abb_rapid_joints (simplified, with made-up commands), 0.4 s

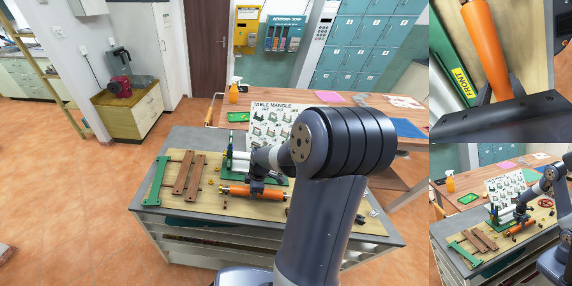R joints -8 31 104 0 45 -82, 438 54 33, 1 0 -100, -100 -1 -1, 40. Torso joints 488. Base. Camera 25 165 662, 75 10 -66, 14 -99 0
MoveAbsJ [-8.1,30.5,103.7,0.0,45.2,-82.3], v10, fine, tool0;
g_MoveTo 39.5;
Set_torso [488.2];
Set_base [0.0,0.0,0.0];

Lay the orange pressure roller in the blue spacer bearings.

MoveAbsJ [-7.9,27.4,101.2,0.1,50.9,-82.5], v40, fine, tool0;
g_MoveTo 29.6;
Set_base [0.0,-0.1,0.0];
